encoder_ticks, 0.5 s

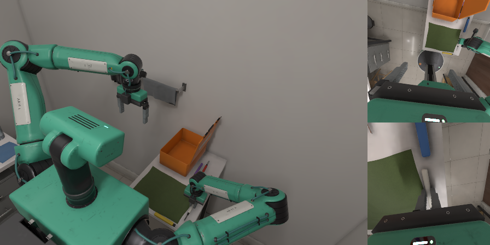R joints 94 39 -125 111 -101 58 -106, 499 -190 16, 1 0 -100, 1 -100 0, 12. L joints 155 31 -115 108 -36 89 -116, 408 114 530, 0 0 -100, 0 -100 0, 110. Torso joints 653. Base. Camera -138 -368 1063, 72 33 -61, 49 -87 10
3116,2489,621,3316,903,2708,843,12,3809,2401,735,3276,1640,3064,724,110,653,0,0,2048

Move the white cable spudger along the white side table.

3136,2490,635,3333,924,2728,846,10,3809,2401,735,3276,1640,3064,724,110,653,0,0,2048
